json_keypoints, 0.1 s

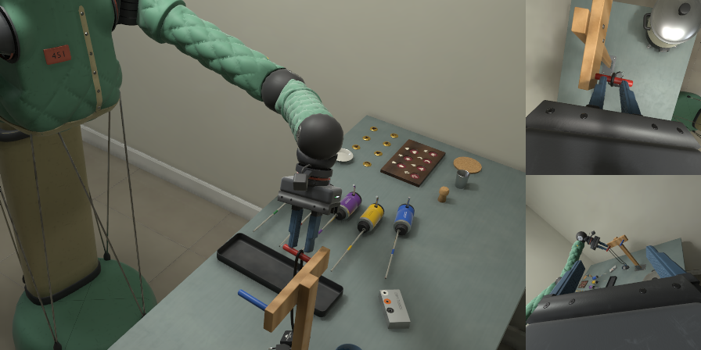R 686 -554 1379, 77 64 -7, 55 -71 -43, 110. L 1007 -52 1215, 23 -39 -89, -97 -18 -17, 25. Camera 1565 -798 2051, -54 60 -59, 72 70 5
{"right": {"points": [594.4, -630.4, 1387.9, 650.4, -507.6, 1407.6, 722.3, -600.1, 1351.3]}, "left": {"points": [979.6, -5.9, 1321.8, 985.2, -56.2, 1210.8, 1028.5, -48.3, 1218.3]}}

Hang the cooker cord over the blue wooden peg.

{"right": {"points": [592.6, -629.9, 1388.8, 648.7, -507.1, 1408.5, 720.6, -599.7, 1352.3]}, "left": {"points": [980.2, -8.9, 1316.1, 998.4, -56.3, 1206.9, 1017.8, -52.7, 1210.4]}}
